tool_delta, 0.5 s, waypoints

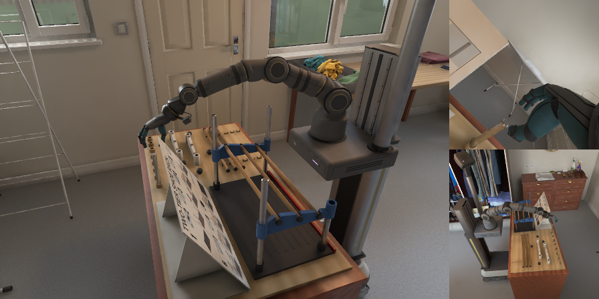R -263 501 879, -20 98 -6, -93 -21 -30, 40, tips 13 13 104, 20 66 106, 5 66 105. Base. Camera 704, -1 51 86, 100 2 0

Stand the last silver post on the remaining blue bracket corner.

R502486578500500500494t500501500i500498499m500496500 B500500500
